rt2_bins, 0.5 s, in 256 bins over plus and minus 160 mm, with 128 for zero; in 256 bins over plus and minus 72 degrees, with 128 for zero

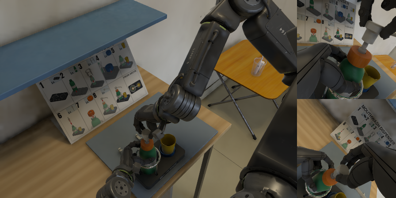R 410 91 231, 2 0 -100, 100 -1 2, 21, tips 15 22 105, 21 55 106, 5 55 105, -9 36 46, -19 36 42. L 410 95 129, -27 -84 -47, -95 31 -1, 48, tips 13 -8 105, 20 -69 105, 5 -69 105, -9 -36 47, -18 -35 43. Base. Camera 121 422 800, 46 -55 -70, -78 -62 -3

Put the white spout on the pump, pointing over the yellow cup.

0 128 128 128 128 128 128 164 129 113 130 129 138 129 129 137 129 128 128 128 128 127 129 128 128 128 128 128 128 150 129 128 127 128 128 128 128 128 128 128 128 128 128 128 128 128 128 128
